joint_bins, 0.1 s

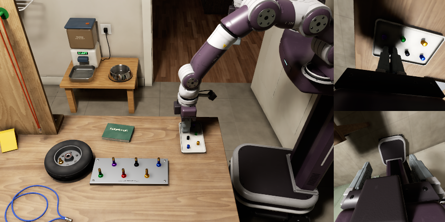R joints -33 8 16 107 0 49 33, 350 -1 237, 0 0 -100, 0 -100 0, 94. L joints 19 51 17 76 0 36 -6, 507 341 22, 0 -1 -100, -24 97 -1, 8. Torso joints 700. Base. Camera 471 1100 747, 11 -75 -65, -99 -15 2

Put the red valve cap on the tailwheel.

128 128 128 128 128 128 128 255 128 128 128 128 128 128 128 19 128 128 128 128
